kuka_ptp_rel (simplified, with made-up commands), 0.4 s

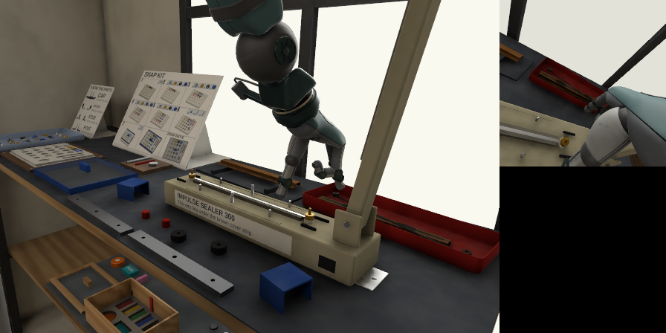R joints 105 35 111 -4 9, -64 -556 117, 9 -4 -100, -37 -93 0, 71, tips 15 -12 123, 15 105 124, 6 43 76. Torso joints 700. Base. Camera -344 -80 310, 63 -72 -28, -75 -66 3

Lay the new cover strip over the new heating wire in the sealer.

PTP_REL {A1 -3.95, A2 -0.67, A3 -1.23, A4 1.97, A5 -3.38}
GRIP(42.8)
SET_thumb({thumb_x 0.5, thumb_y 18.4, thumb_z -10.0})
SET_index({index_x 0.0, index_y -12.1, index_z 0.9})
